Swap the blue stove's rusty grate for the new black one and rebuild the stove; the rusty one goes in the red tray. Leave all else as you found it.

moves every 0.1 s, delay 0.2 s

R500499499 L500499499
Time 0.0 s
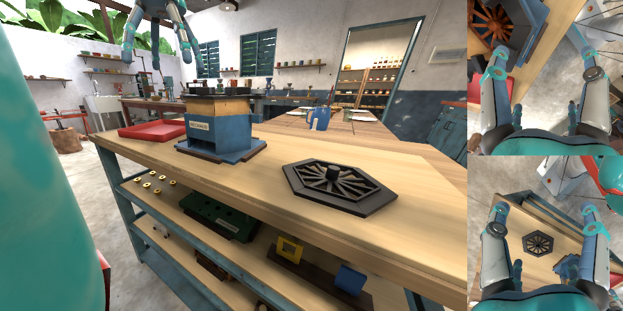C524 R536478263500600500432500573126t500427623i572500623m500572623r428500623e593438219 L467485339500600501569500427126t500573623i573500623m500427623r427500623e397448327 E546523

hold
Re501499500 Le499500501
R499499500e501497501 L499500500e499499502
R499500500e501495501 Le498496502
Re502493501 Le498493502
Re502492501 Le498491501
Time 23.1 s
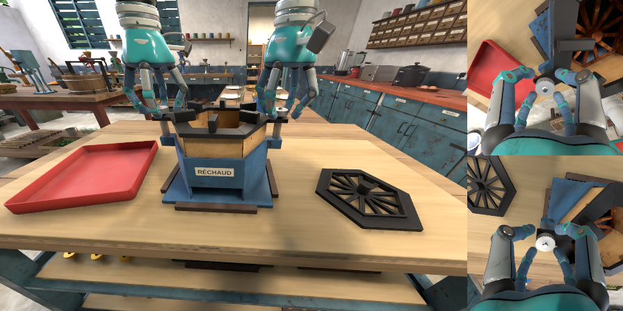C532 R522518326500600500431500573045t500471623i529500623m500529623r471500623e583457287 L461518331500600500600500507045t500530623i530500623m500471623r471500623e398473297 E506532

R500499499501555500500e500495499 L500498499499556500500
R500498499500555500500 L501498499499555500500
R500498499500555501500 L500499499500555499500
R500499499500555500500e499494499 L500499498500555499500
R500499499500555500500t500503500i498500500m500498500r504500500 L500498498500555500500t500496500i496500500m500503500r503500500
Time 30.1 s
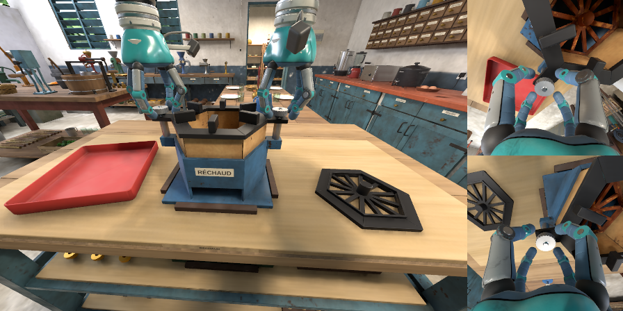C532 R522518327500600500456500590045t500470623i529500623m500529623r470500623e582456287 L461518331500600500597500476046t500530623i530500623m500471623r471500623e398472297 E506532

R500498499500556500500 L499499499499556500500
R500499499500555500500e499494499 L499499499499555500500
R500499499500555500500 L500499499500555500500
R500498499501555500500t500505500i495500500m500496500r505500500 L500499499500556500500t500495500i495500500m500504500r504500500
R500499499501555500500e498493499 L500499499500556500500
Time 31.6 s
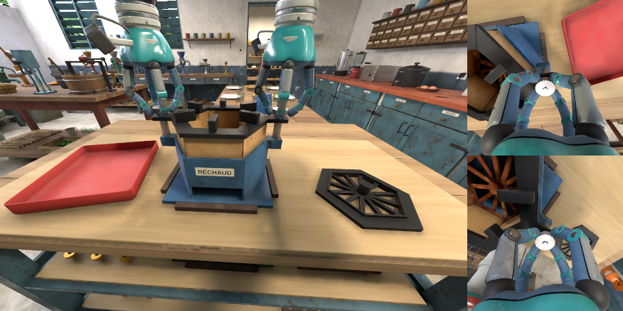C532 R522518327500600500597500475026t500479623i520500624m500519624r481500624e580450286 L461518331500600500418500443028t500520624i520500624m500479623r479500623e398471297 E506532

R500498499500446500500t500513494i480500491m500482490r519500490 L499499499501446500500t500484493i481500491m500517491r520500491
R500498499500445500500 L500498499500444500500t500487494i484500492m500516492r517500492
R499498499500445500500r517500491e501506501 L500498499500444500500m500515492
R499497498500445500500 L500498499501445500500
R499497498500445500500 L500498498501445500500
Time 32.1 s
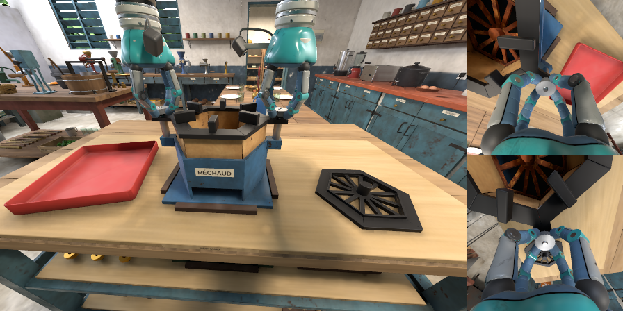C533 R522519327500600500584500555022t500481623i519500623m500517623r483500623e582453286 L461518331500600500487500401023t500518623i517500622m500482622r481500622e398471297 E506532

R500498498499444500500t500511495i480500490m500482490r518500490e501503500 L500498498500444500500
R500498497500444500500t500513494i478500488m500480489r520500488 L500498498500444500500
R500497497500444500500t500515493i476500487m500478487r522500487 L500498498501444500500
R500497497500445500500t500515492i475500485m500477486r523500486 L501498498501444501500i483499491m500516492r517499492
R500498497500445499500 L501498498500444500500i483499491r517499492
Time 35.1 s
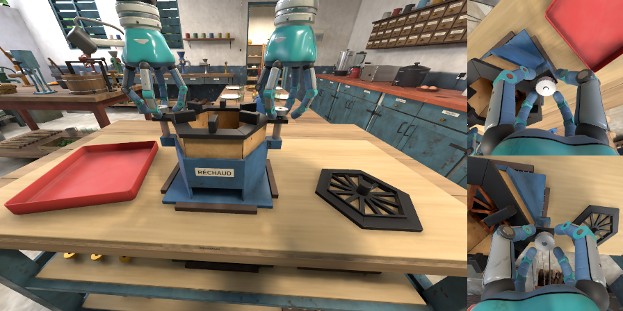C532 R522518327500600500574500433044t500471623i529500623m500529623r470500623e583463287 L461518331500600500401500484044t500530623i529500623m500472623r472500623e399477297 E506532

R500499499501552500500 L500498499500552500500m500499500r499500500
R500499499500555500500 L500499499500555500500
R500499499500555500500e500495499 L500499499500556500500
R500498499500555500500 L499499499500556500500
R500497499500555500500 L499498498499556500500
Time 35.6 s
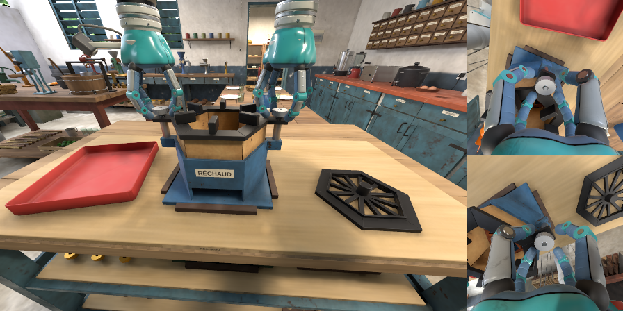C532 R522519327500600500515500401045t500471623i529500623m500530623r470500623e583463287 L462519331500600500414500550046t500530623i530500623m500471623r471500623e399476297 E506532

R500498499501555500500 L500497499500555500500
R500499499501555500500e500497500 L500498499500555500500
R500499499500555500500 L500499499500555500500
R500498499500555500500 L500499499500556500500
R500499498500555500500e499497500 L499499499499556500500
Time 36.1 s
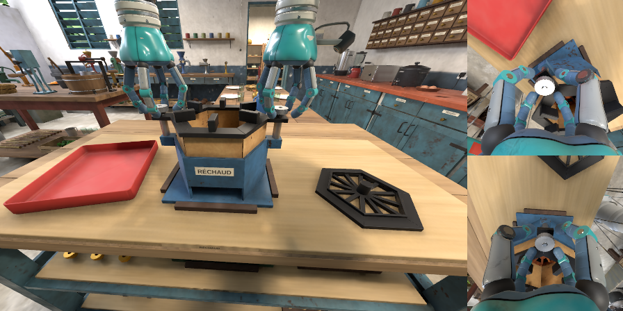C533 R522518327500600500423500437045t500471623i529500623m500530623r470500623e583460287 L461518331500600500500500600046t500530623i530500624m500470623r470500623e398474297 E506532

R500499499500556500500 L500498499499556500500
R500498499500556501500e499494500 L500499499500555500500
R500499499501555500500 L500499499500555499500
R500498499501555500500 L500498499500556500500
R499498498500555500500 L500498499500556500500
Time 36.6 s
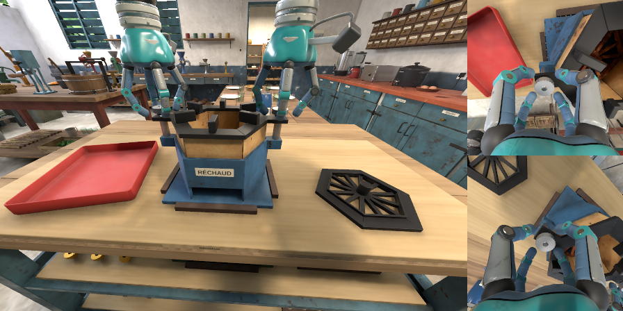C533 R522518327500600500406500535045t500471623i529500623m500530623r470500623e583458287 L461518331500600500586500550046t500530623i530500624m500470623r470500623e398473297 E506532

R500498499500555500500e498496500 L500499499499555500500
R500499499500555500500 L500499499499555500500
R500499499500555500500e499494499 L500498499500555500500
R500499499501555500500 L500498499500556499500
R500498499501555500500 L499498498500556500500
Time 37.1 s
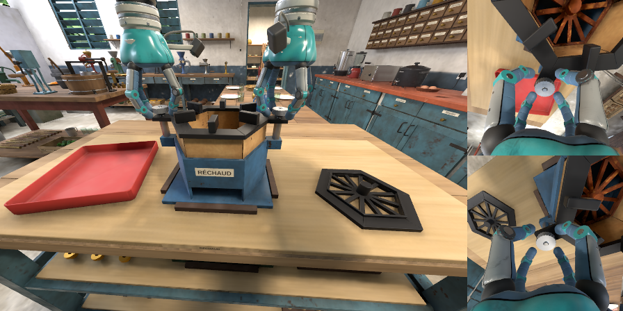C532 R522518327500600500482500598045t500471623i529500623m500530623r470500623e582456287 L461518331500600500587500451046t500530623i530500624m500470623r470500623e398472297 E506532

R500498499500555501500e500494499 L499499499500556500500
R500499499500556500500t500502500i499500500m500498500r501500500 L500499499499556500500i497500500m500502500r501500501
R500499499500556500500t500505500i496500500m500494500r504500500 L500499499499555500500t500496501i494500500m500505500r504500501
R500499499501555500500t500505500 L500499499500555500500r504500500
R501498499501555500500t500505500i496500500m500494500r504500500e498492499 L500498499500555500500t500496500i494500500m500505500r506500500
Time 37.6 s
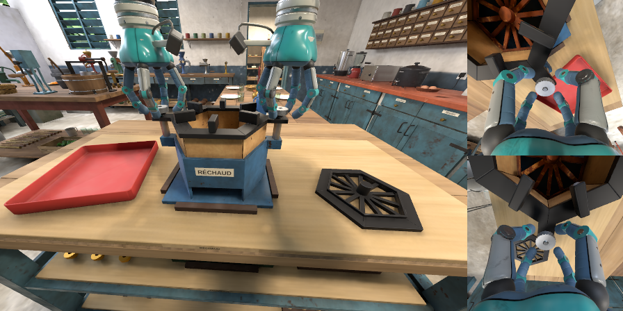C532 R522518327500600500575500566045t500471623i529500623m500530623r470500623e581453286 L461518331500600500501500400046t500530623i530500624m500470623r470500623e398472297 E506532

R500498498500555500500t500505500i495500500m500494500r504500500 L500498499500555500500t500494500i494500500m500505500r506500500
R499498499500538500500t500505500m500494500r504500500 L499499499500539500500t500494500i494500500m500505500r505500500
R500499499500516500500t500505500i495500500m500494500r504500500 L499499499500517500500i494500500m500505500r506500500
Rt500505500i495500500m500494499r505500500 Lt500494500i494500500m500505500r506500500
Rt500500499i495500500m500494499 Lt500494500i499500500m500505500r506500500
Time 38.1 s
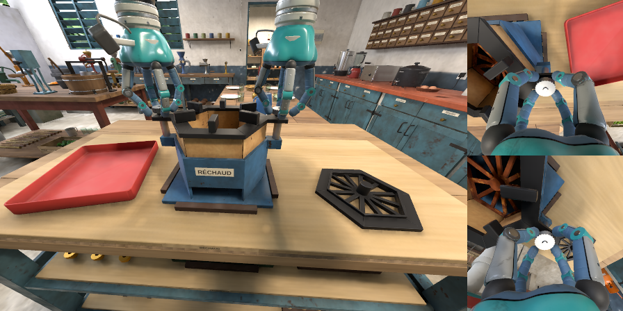C532 R522518327500600500598500478029t500479623i523500623m500521624r475500623e581450286 L461518331500600500420500440032t500523623i521500624m500477623r477500623e398471297 E506532

Rt500500499i499500500m500499499r505500500 L500498499500499500500t500497499i496500498m500502499r502500499
R500499499500484500500i500500499r505500500 L500499499500483500500t500493496i486500494m500512495r512500494
R499499499500461500500r505500500e500504501 L501499499500461500500t500487492i477500488m500520489r520500489
R499498499500448500500t500502499i496500499m500496499r502500499 L501498499500448500500t500485492i476500487m500522488r522500488
R498498500500445500500t500508497i487500495m500487495r511500495 L500498499501445500500t500487493i479500488m500520489r520500489
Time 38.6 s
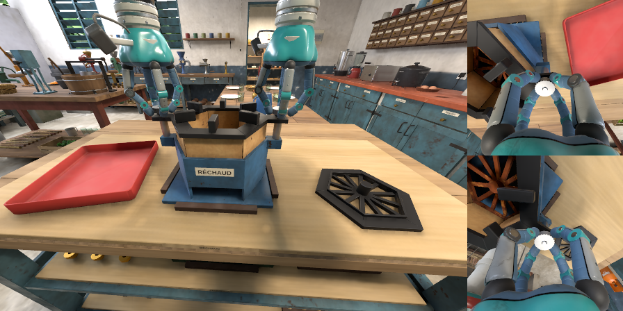C532 R523518327500600500599500484026t500478623i521500623m500518623r481500623e581450286 L461518331500600500424500435025t500519624i519500624m500480623r481500624e398471297 E506532

R498498500500445500500t500513494i481500491m500480490r517500490e500506501 L500498499501445500500t500489495i482500491m500517492r517500492
R498498499500445500500i482500491r518500490 L500497499500445500500
R498498498500445500500t500513494i480500490m500478488r520500489 L500497499500444500500r517500491
R497498498500444500500t500514493i478500488m500476486r522500487e499504501 L500498499501444500500
R497498497500444500500t500515492i477500487m500475485r523500486 L500498498501444500500
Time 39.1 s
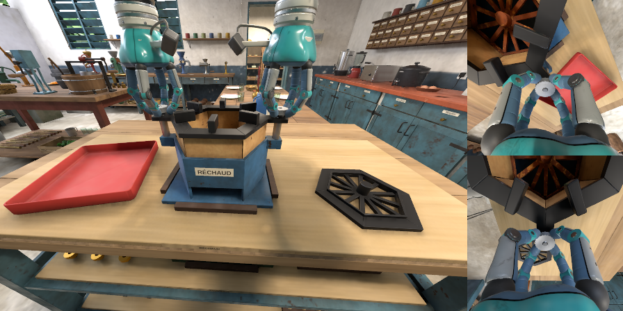C533 R522518327500600500567500575023t500481622i519500622m500517623r482500623e581453286 L461518331500600500514500401023t500518623i518500623m500481623r481500623e398472297 E506532

R497497497500445500500 L499498498500445500500
R497497496499445500500i478500488 L500498498500445500500
R497498496499444500500e500502500 L500498498501444500500
R498498495499444500500 L500498498501444500500
R498497495500445500500 L500498498500445500500
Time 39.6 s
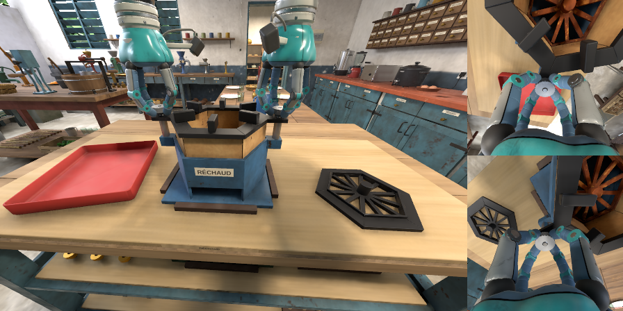C533 R522518327500600501470499595022t500482622i518500622m500517623r482500623e582456286 L461518331500600500593500462023t500517623i518500623m500481623r482500623e397472297 E506532

R498497495499445500500 L500498498500445500500
R499497494499444500500 L500498498500445500500
R500498494500444500500e502502500 L500498498501444500500
R500498494500444500500e501499500 L500498498501444501500
R501497495499444499500t500514493m499475485 L500497498500444500500i481499490m500518491r518499491
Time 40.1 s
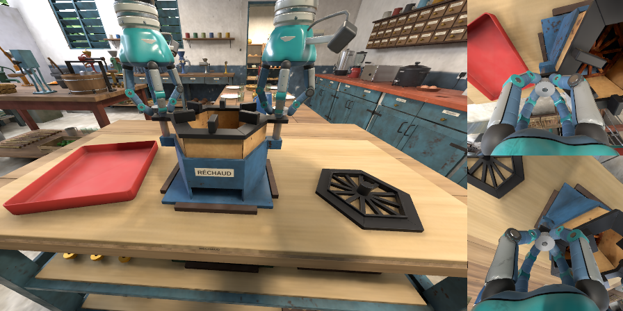C533 R522518326500600501403500523022t500482622i518500622m500517623r482500623e583459286 L461518331500600500580500561023t500517623i518500623m500481623r482500623e398473297 E506532

R501498495499444499500i479501488m498475485r523501487 L500498498500444500500r517499492
R501498495499445499500i479501488m498475485r524501486 L501498498501445500500m500517491r517499492
R502497496500445500500i479501488m498476485r524501486 L501498498501445500500r517499492
R502498496500445500500i479501488m498476485r523501486e502502500 L501498498500444500500i481499490m500518491r517499491
R502498497499445499500i478501488m498476485r523501486e501499499 L501498498500444500500t500487493i479499488m500520489r520499489
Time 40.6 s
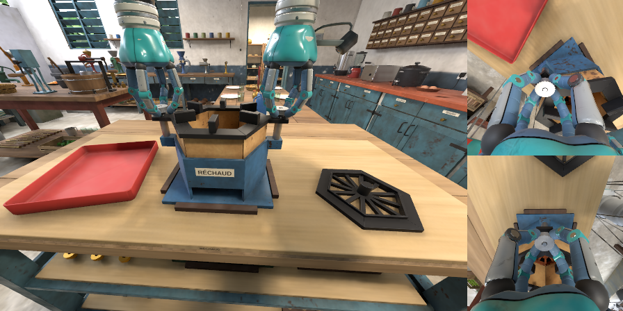C533 R522518326500600501431500427022t500481622i518500622m500517623r482500623e583460287 L461518331500600500488500599023t500518623i518500623m500481623r482500623e398474297 E506532

R502498497499445499500i479501488m498476485 L501498498500445500500i477499488m500521489r521499489
R502497498500445500500t500514493i480501489m498478487r521501488 L501497498501445500500i478499488m500520489r520499489
R502498498500444500500t500506497i491500496m499490495r510500496 L501498498501444500500t500494498i490500496m500510496r510500496
R502498498500445499500t500499500i499500500m500501500r499500500e500500500 L501498499500445500500t500501500i501500500m500499500r499500500
R502498499500462499500t500498500i501500500m500502500r498500500 L501498499500461500500t500502500i502500500m500498500r498500500
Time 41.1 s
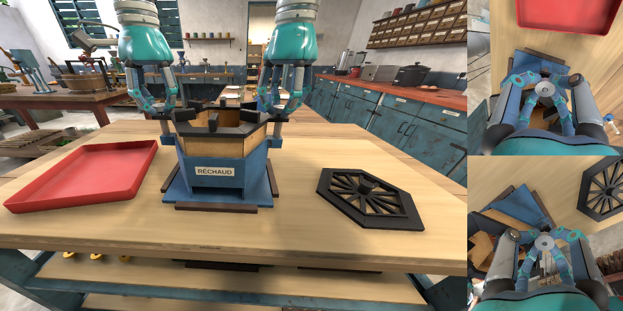C533 R522518326500600500527500404022t500481622i518500622m500517623r482500622e584461287 L461517331500600500408500540023t500518623i518500623m500482623r482500623e398474297 E506532

R501498499500483500500t500497500i502500500m500503500r497500500 L501498499500483500500t500503500i503500500m500497500r497500500
Rt500497500i503500500m500503500r497500500 Lt500503500i503500500m500496500r496500500
Rt500492500i509500500m500511500r491500500 Lt500509500i510500500m500490500r491500500
Rt500492500i509500500m500510500 Lt500509500m500492500
Rt500495500 Lt500507500
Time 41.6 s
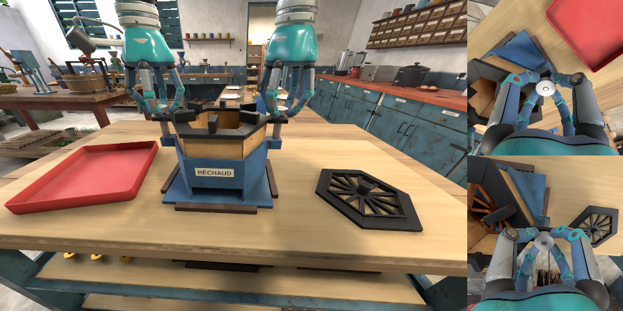C532 R523518326500600500574500433029t500477623i521500623m500520623r479500623e584462287 L461518331500600500401500484029t500521623i521500624m500479623r478500623e398476297 E506532

hold
R500498499500505500500 L499499499500505500500
R500498499500524500500 L499499499500523500500
R500499499500543500500 L500499499500541500500
R500499499500551500500e499496500 L500498499500550500500
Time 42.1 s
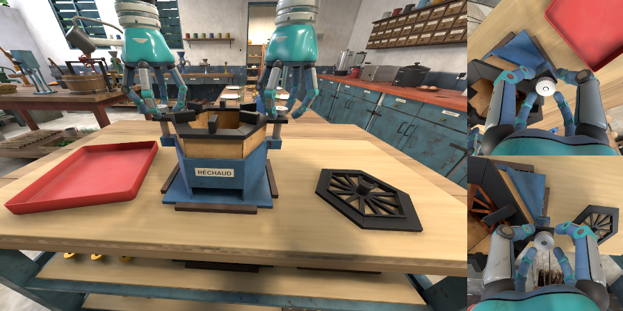C532 R523518326500600500572500431045t500470623i529500623m500529623r471500623e584462287 L461518331500600500401500487046t500530623i530500624m500471623r471500623e398475297 E506532

R500499499500553500500 L500498499500552500500
R500498499501553500500 L500498499500551500500
R499499498500553500500 L500498499500551500500
R499499499500553500500 L500499499500552500500
R499499499500553500500e498495500 L500499499500552500500
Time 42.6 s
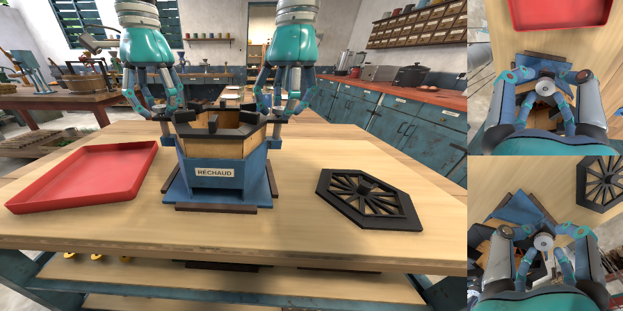C532 R523518326500600500490500400045t500470623i529500623m500529623r470500623e584461287 L461518331500600500427500568046t500530623i530500624m500471623r470500623e398474297 E506532

R500498499500553500500 L500499498500551500500
R500498499500553500500 L500498498500551500500
R500498499500553500500 L500498499499551500500
R500499499501553500500e499495500 L500499499499552500500
R500499499501553500500 L500499499500552500500
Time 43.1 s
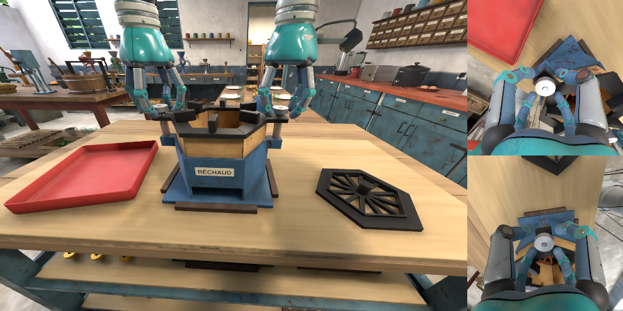C532 R522518326500600500411500454045t500470623i529500623m500529623r470500623e583459287 L461518331500600500515500599046t500530623i530500624m500471623r470500623e398473297 E506532

R499498498500553500500t500504500i496500500m500495500r505500500 L499498499500551499500t500495500i494500499m500504500r505500500
R500499498500553500500 L499498499500551500500
R500499499500553500500t500504500i496500500r505500500e500495499 L500499499500552500500t500495500i494500499m500504500r505500500
R500498499500553500500t500504500i496500500m500495500r505500500 L501499499500552500500t500494500i495500500m500504500r505500500
R499497499500548500500t500504500i496500500m500495500r505500500 L500498499500547500500t500495500i495500500m500504500r505500500
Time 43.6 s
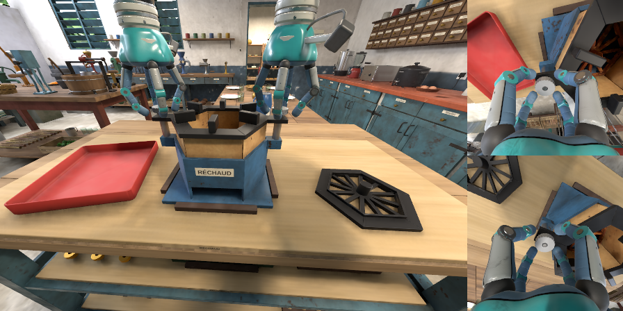C532 R522518326500600500413500550040t500473623i527500623m500527623r473500623e583458287 L461518331500600500590500544041t500527623i526500623m500473623r473500623e398472297 E506532

R499499499500528500500t500504500i496500500r505500500 L500498499500528500500t500495500m500504500r505500500
R500499499501509500500t500504500i496500500m500495500r505500500 Lt500495500i495500500m500504500r505500500
Rt500504500i496500500m500499500r503500500 Lt500494500i499500500m500505500r505500500
R500499499500500500500t500504500i496500500m500501500r500500499 Lt500500499r501500500
R500499499t500504500i496500500r500500499 Lt500492496i488500495m500510496r511500495
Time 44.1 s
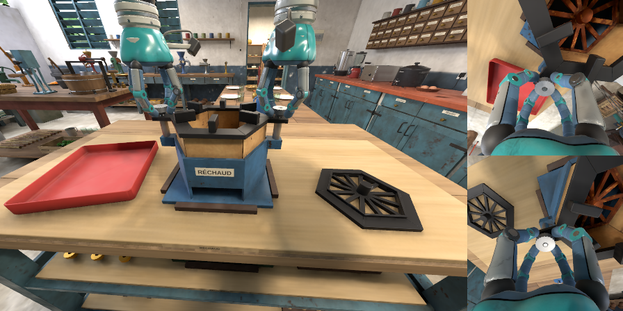C533 R522518326500600500461500592029t500479623i522500623m500522623r479500623e582456287 L461518331500600500598500482029t500520624i521500623m500478623r479500623e398472297 E506532

Rt500504500i495500500 L499499499t500480488i471500483m500527484r528500483
Rt500500499i499500499m500498499r502500499 Lt500470479i460500468m500538469r539500468
Rt500513493i481500490m500479490r521500490 Lt500469478i459500465m500540467r540500466
R500499499500486500500t500523485i468500477m500465478r534500478 L499498500500487500500t500471479r538500468
R500498499500465500500t500521487i469500479m500468480r532500480 L498497501500466500500t500473480m500540467r536500469
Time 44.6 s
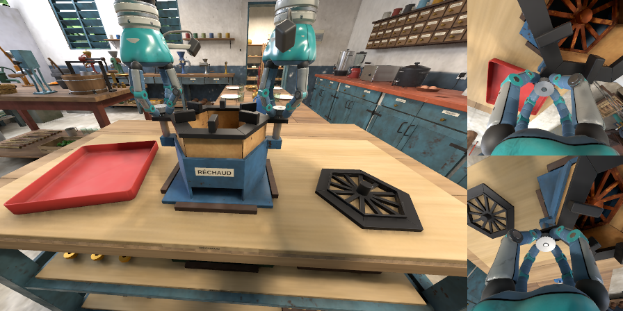C532 R522518326500600500461500592027t500482623i519500624m500523623r479500623e582456287 L461518330500600500598500482023t500517622i520500623m500480623r483500622e398472297 E506532

R500498499500451500500i470500479r530500480e501502500 L498497500500452500500
R500497499500447500500t500520487i469500478m500469479 L498497500501448500500
R500497499500447500500t500521487m500468479r531500479 L498497500501448500500
R500498499500447500500t500521486i468500477m500467478r532500478e501502500 L497497499500447500500
R500498499500446500500t500522486i468500476m500467477r532500477 L497497499500447500500
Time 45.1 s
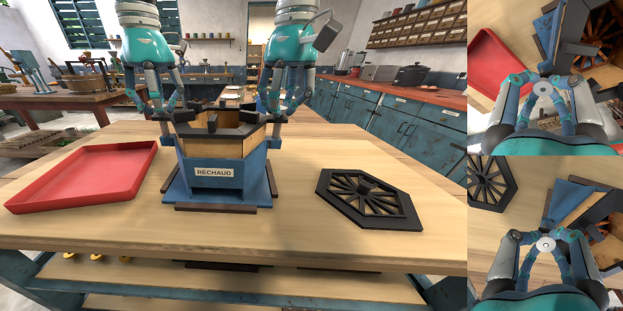C533 R522518326500600500414500550022t500484622i517500622m500520622r482500622e583458287 L462518330500600500591500542022t500516622i520500623m500480622r484500622e398472297 E506532

R500497499500446500500t500522485i467500475m500466476r533500476 L497497498500448501500
R500497499500447499500t500523485i466500474m500465475 L497497498500448501500i459499464m501540466
R500497499500446499500t500524483i465500472m500464473r535500473e499501500 L498497497500447500500
R500497499500446500500t500526480i462500467m500461468r538500468 L498497497500447500500t500473481m501540466r536499470
R500497499500446500500t500527480 L498497496500447500500i459499465m501540466r536499470
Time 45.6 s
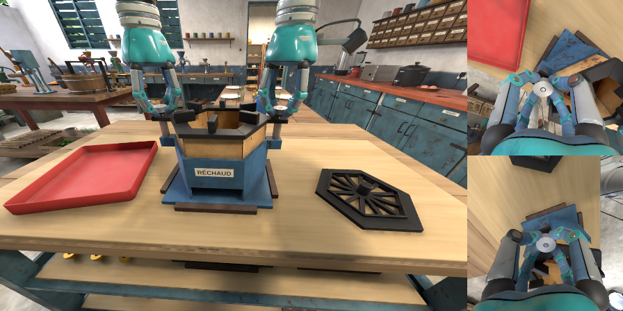C533 R523518327500600500411500455021t500485621i517500622m500520622r482500622e583460287 L462518331500600500518500598022t500516622i520500623m500480622r484500622e398473297 E506532

R500497498501447500500 L499497496500448500500i459499465m502540466r536499470
R500497498501447500500t500526481e501501500 L499497496500448500500i459499465m502540466r536499470
R500497498500446500500 L500497495500448501500i459499464m502540466r536499470e502507500
R500497498500446500500 L500497496500448501500i459499464m502540466r536499470e501507500
R500497498500447500500 L501499496500448500500t501474481i459499464m502540466r536499470
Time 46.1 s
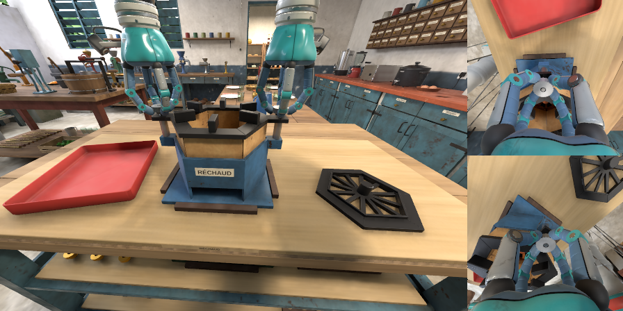C533 R522518327500600500491500400021t500485621i517500622m500519622r482500622e583462287 L461518331500600500428500570022t500515622i520500623m500480622r484500622e398474297 E506532

R500497498500447500500e499499500 L501498496500448500500t501474481i459499464m502540466r536499470
R500497498500460500500 L502496496500461500500t501474481i459499464m502540465r536499470
R501494499501482500500 L502493497500482500500t501474482i459499464m502540466r536499470
R501493499 L503493497t501474482i458499464m502540466r536498470
L502494497t501474482i459499464m503540466r536498470
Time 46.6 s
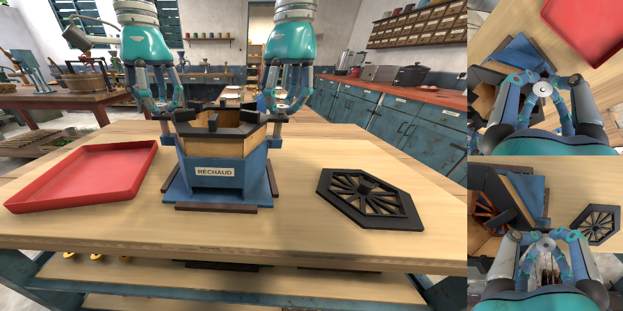C533 R522517327500600500574500433021t500485621i517500622m500519622r482500622e583461287 L461517331500600500401500488022t500515621i520500623m500480622r484500622e398476297 E506532

L502496497t501474482i458499464m503540466r536498471
R501498498500500500500 Lt501474482i458498464m503540466r535498471
Lt501474482i458498463m503540466r535498471
R501491498 L502489497t501474482i458498463m503540466r535498471
R501481499 L502478497t501474482i458498463m503540465r535498471e501487501
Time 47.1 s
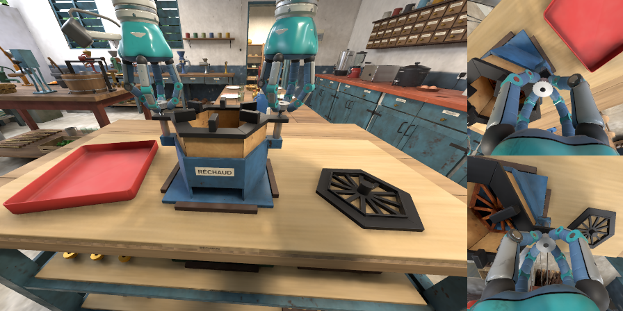C533 R522516327500600500577500436021t500485621i517500622m500519622r482500622e583461287 L461516331500600500401500484022t500515622i520500623m500480622r484500622e398475297 E506532

R506480506500506500500 L499477506500505500500t501475482i459498464m503540465r535498471e502477502
R513488517500515500500 L494485522500511500500t501477485i461498469m503538470r532498476e504483502
R518505527500522500500 L490502533500516500500t501482489i466498475m504533476r527497482e509497504
R519519531500526500500 L490519536500519500500t501479487i462498470m503537471r530498479e509507503
R520531528500527500500 L490532533500520500500t501476484i459498464m503540465r533498474
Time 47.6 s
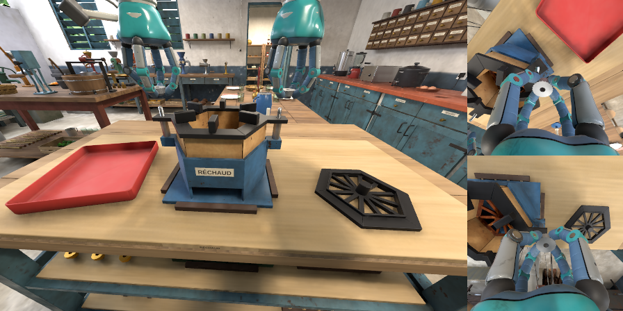C532 R526511333500600500566500425021t500485621i517500622m500519622r482500622e583459287 L459510337500600500400500495022t500515621i520500623m500480622r485500621e399469298 E506532

R518533525501527500500 L491536529501520500500t501475483i457498461m503541463r535498472
R513539518500527500500 L492541524501520500500t501475483i457498461m503541463r534498472
R507544510500527500500 L493543520500520500500t501475483i458498464m503541464r534498473
R503547504501527500500 L495546514500520500500t501475483i459498464m503540465r534497473
R501547500501527499500 L497547509501520500500t501475483i459498464m503540465r534497473
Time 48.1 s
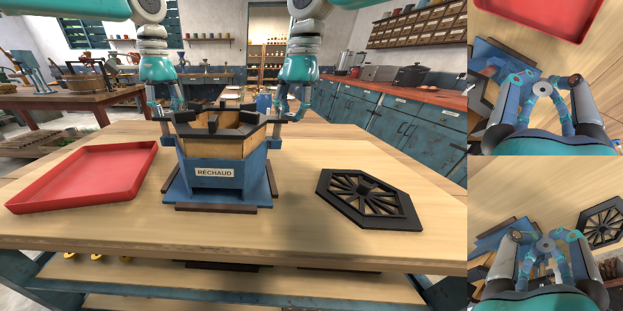C532 R535529346499600499521500402021t500485621i517500622m500519622r482500622e579468288 L455529354500600500405500532022t500515621i520500623m500480622r485500621e406476300 E506532

R500544498500524499500e490523498 L499544504501517500500t501475483i458498463m503541464r534497473
R499538498500518500500e489520498 L499539501501513500500t501476484i458498463m503541464r534497474
R499529499501510500500e491517498 L500531500500508500500t501476484i458498463m504541464r534497474
R500520499 L501520499500503500500t501476484i459498463m504540464r534497474
R500511499 L500511498t501476484i459498464m504541464r533497474
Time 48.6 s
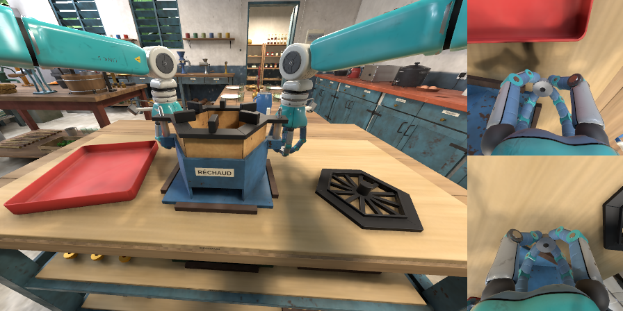C533 R536554346500600500479500402021t500485621i517500622m500519622r482500622e574482287 L453554358500600500419500559022t500515622i520500623m500480622r485500622e412487299 E506532

R500503499500500500500 Lt501476484i458498463m504541464r533497474
R500498499 Lt501476484i458498463m504540464r533497474
Lt501476484i459497464m504540464r533497474
Rt500525483i463500468m500462470r537500471 Lt501477485i460498466m503540465r532498476
Rt500513493i479500488m500479489r520500489 Lt501488494i477498488m502523488r517498491
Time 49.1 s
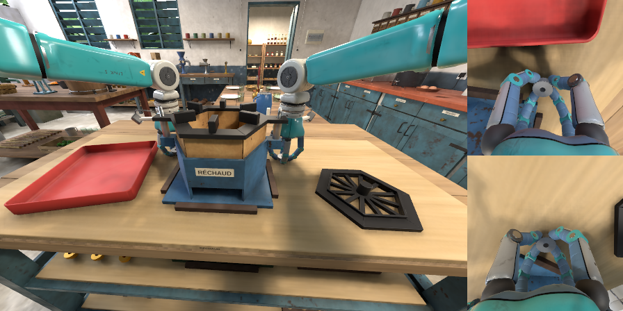C532 R535558347500600500477500403021t500485621i517500622m500519622r482500622e572486287 L453559358500600500420500560022t500515622i520500622m500480622r485500621e414491299 E506532

Rt500499500i499500500m500499500r501500500 Lt500501500i499500500m500500501r501500500
Rt500498500i501500500m500501500r499500500 Lt500502500i501500500m500499500r499500500
Rt500498500i502500500m500502500r498500500 Lt500502500i502500500m500498500r498500500
Rt500497499i503500499m500503499r497500499 Lt500503499i503500499m500497499r497500499
Rt500493500i507500500m500506500r494500500 Lt500507500i506500500m500494500r492500500
Rt500492501i508500500m500506500r493500500 Lt500508501i507500500m500492500r491500501
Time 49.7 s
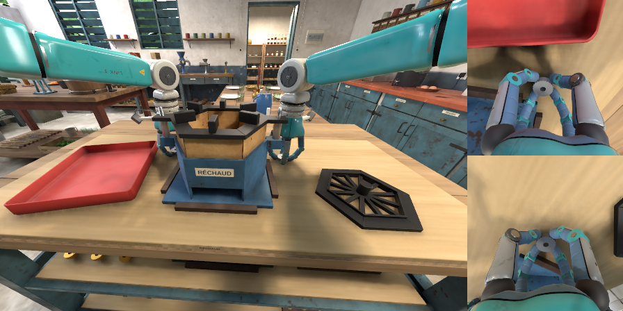C533 R536558347500600500477500403026t500482622i519500623m500522623r479500623e572485287 L453558358500600500420500560027t500518622i522500623m500478623r482500623e414490299 E506532

Rm500504501r495500501 Li504500500m500496500r493500501
Ri504500501 Li501500500
Rt500497501r498500501 Lt500502500r498500500
R500491499t500497500i503500500m500502500r497500500 L500491499t500503500i502500500m500499500r496500500
R500478499t500497500i502500500 L500479500i502500500r496500500
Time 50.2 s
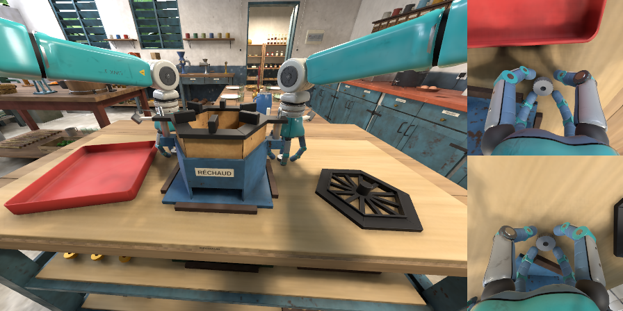C532 R536558347500600500477500403040t500474623i527500623m500528623r473500623e572485287 L453558358500600500420500560041t500527623i528500623m500472623r474500623e414490299 E506532

R500462499t500498500r498500500 L501464499500505500500
R500451499500501500500 L502454497500511500500r499500500
R500446499500502500500e510469502 L504448496500515500500
R501445498500502500500e508468502 L506447494500517500500
R511457488500502500500 L511448491500517500500
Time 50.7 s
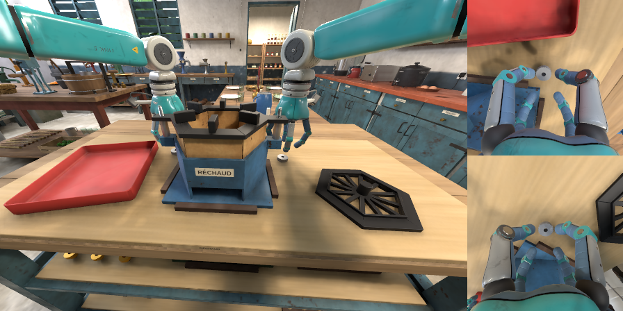C533 R536544347500600500477500403045t500471623i529500623m500529623r470500623e576478288 L454545358500600500425500566045t500529623i530500623m500471623r470500623e411484300 E506532

R526476473500502500500 L515449488500517500500
R537494463500502500500 L520452483499518500500
R539505460500502501500 L524455480499517500500
R536511460499502501500 L529462476500517500500
R535515461e544501475 L534470473500517500500e507491501
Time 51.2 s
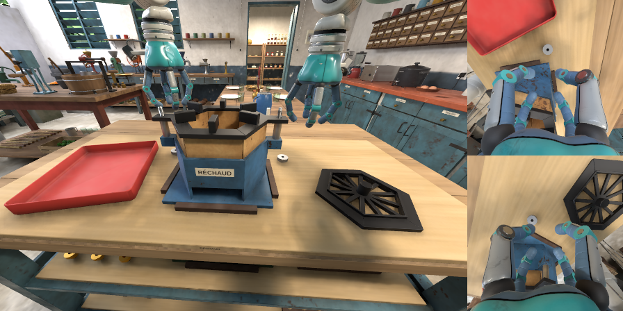C532 R545527337500600501473501404045t500470623i529500623m500530623r470500623e594466284 L461518352500600500450500587045t500529623i530500623m500471623r470500623e409470301 E506532

R536519462500501500500 L531487475500515500500e513496503
R535522463500502500500 L522507481499512500500
R527526470 L513514489499508500500
R517531480499501500500 L505510495500503500500
R509524489 L501502498
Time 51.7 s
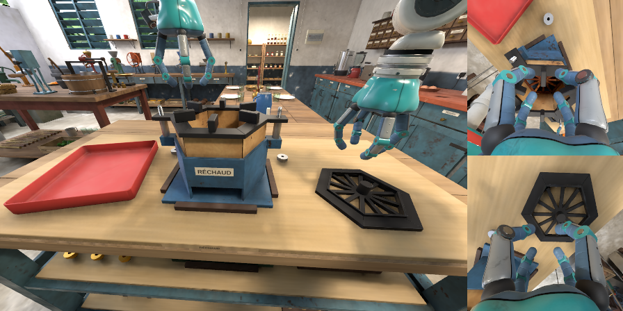C532 R565536317499600501470501405045t500470623i529500623m500530623r470500623e619467269 L476507340500600500477500597045t500529623i530500623m500471623r470500623e415465302 E506532

R504511495
L500499499
hold
hold
R500500500i499500500m500499500
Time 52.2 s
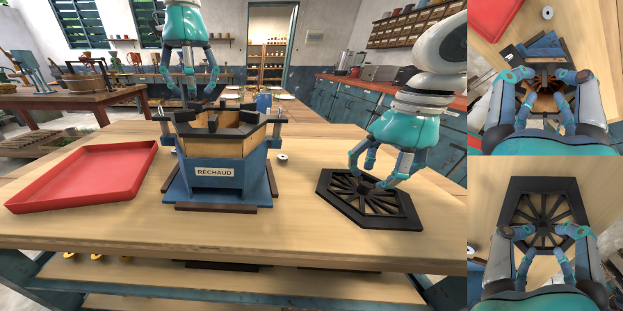C532 R570546311499600500469500405045t500470623i529500623m500530623r470500623e623472265 L477510339500600500480500598045t500529623i530500623m500471623r470500623e416467303 E506532

R499510500t500503499i495500499m500495499r505500499
R498521501t500512496i483500494m500482494r517500494
R498522501t500504500i496500500m500495500r504500500
R499517500t500502501i498500501m500497501r502500501
R500508499t500500502i502500503r498500503
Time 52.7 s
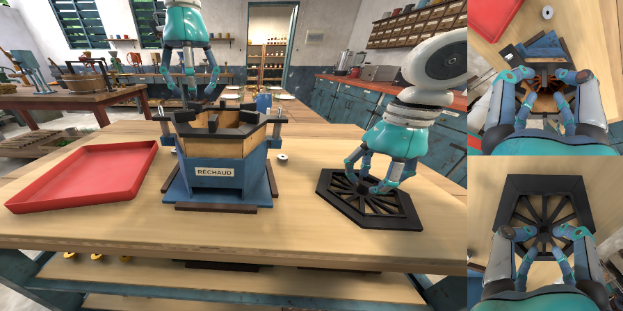C532 R570553311500600500469500405031t500477621i521500621m500521621r478500621e622475266 L477510339500600500480500598045t500529623i530500623m500471623r470500623e416467303 E506532

Rt500506498i491500497m500491497r509500497
R500499499t500519491i473500485m500473485r527500485
Rt500503501i497500501m500497501r504500501
Rt500496502i504500502m500505503r495500503
Rt500507497i487500494m500489495r511500495
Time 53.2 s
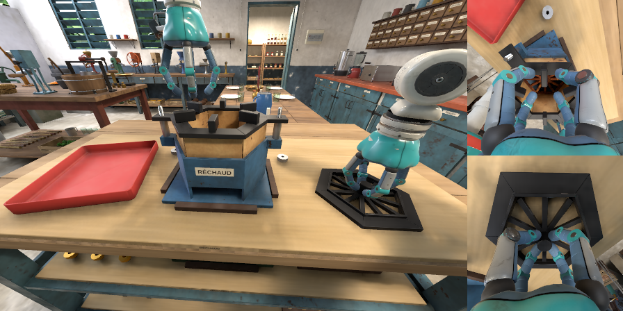C532 R570556311500600500469500405016t500483620i515500620m500513619r486500619e621478266 L477510339500600500480500598045t500529623i530500623m500471623r470500623e416467303 E506532

Rt500520487i470500479m500472479r528500479
Rt500526483i464500472m500465472r535500472
Rt500520489i471500480m500473481r528500481
R499496499t500520489i471500480m500473481r528500481
R500491499t500520488i471500479m500472480r529500480
R500485500t500521486i470500477m500472478r530500478
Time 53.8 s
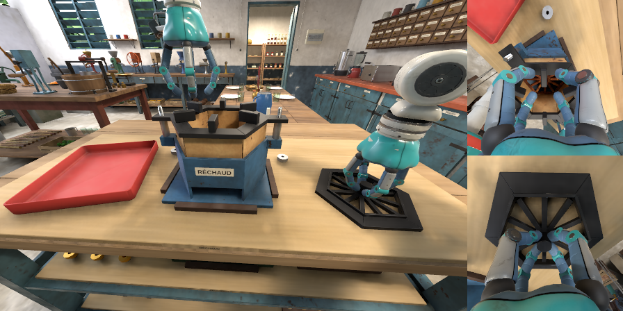C533 R570557311500600500469500405015t500484621i514500620m500512620r486500620e621478266 L477510339500600500480500598045t500529623i530500623m500471623r470500623e416467302 E506532

R499477500t500524483i467500472m500468473r533500473
R499472499t500526481i464500468m500466470r535500469
R500470499
R500473500
R500483499
